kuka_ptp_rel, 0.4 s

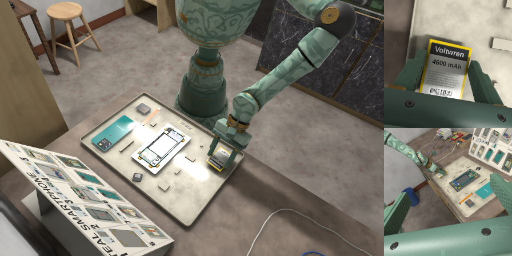R joints 50 45 -34 118 -88 70 -48, 405 -69 436, 4 95 -30, 99 -7 -10, 110. L joints -23 86 -29 101 25 -28 -87, 309 548 35, 46 16 -87, 33 -94 0, 59. Torso joints 453. Camera 662 890 748, -36 -53 -77, -86 50 6

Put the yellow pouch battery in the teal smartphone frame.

R: PTP_REL {A1 0.06, A2 -0.06, A3 -0.06, A4 0.03, A5 -0.09, A6 -0.02, A7 0.11}
L: PTP_REL {A1 9.07, A2 -4.40, A3 2.33, A4 5.85, A5 16.16, A6 -15.14, A7 -10.00}
L: GRIP(48.7)
